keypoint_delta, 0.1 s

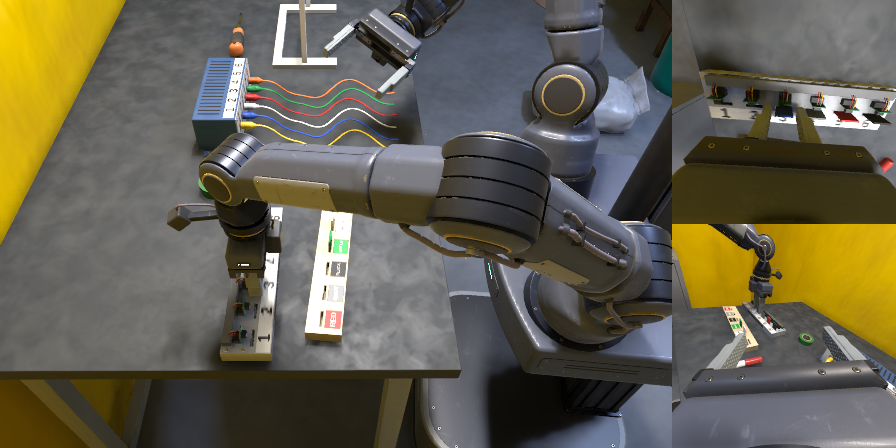R 35 539 817, -63 15 -76, -76 -31 57, 110. L -119 673 472, 0 100 0, 0 0 100, 35. Camera 1517, 0 76 65, 100 0 0

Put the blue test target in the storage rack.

R500500500500500500500500500 L500500500500500480500500520
